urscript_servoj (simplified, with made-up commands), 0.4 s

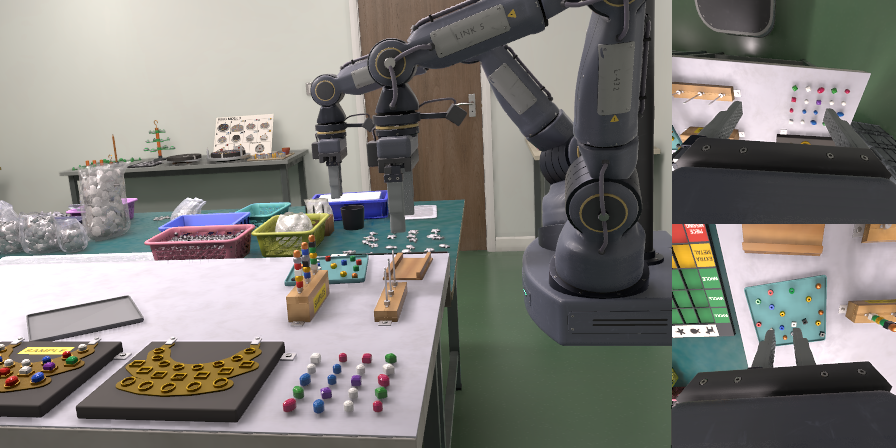R joints -31 45 -36 67 5 75 -1, 572 -155 1037, 0 0 -100, -6 100 0, 23. L joints -6 0 -14 105 -21 73 -2, 365 329 1079, 0 0 -100, 0 100 0, 110. Torso joints 525. Base. Camera 228 1375 1297, 22 -95 -21, -98 -21 -8
right: servoj([-0.5429, 0.7913, -0.6287, 1.1683, 0.0822, 1.3099, -0.0202])
right: rq_move(201)
left: servoj([-0.0984, 0.0057, -0.2389, 1.8259, -0.3619, 1.2778, -0.0405])
left: rq_move(0)
set_torso([0.525])
set_base([0.000, 0.000, 0.0000])

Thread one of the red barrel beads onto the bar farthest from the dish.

right: servoj([-0.5465, 0.7869, -0.6298, 1.1746, 0.0808, 1.3075, -0.0189])
left: servoj([-0.0983, 0.0006, -0.2392, 1.8294, -0.3625, 1.2779, -0.0413])
set_base([0.025, -0.016, 0.0029])
